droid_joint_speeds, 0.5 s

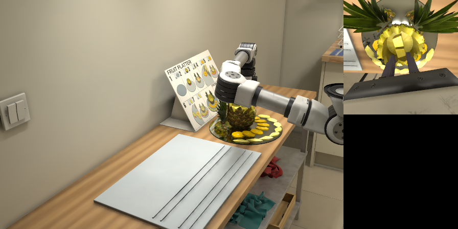R joints -13 102 84 95 78 95 -99, 667 -309 126, 1 0 -100, 26 -96 0, 29. Torso joints 615. Base. Camera 128 1129 718, 50 -78 -39, -85 -52 -4

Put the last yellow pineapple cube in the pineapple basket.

[-0.02, 0.19, -0.27, 0.24, -0.26, 0.15, -0.31, 0.37, 0.002, 0.000, 0.000, 0.000]
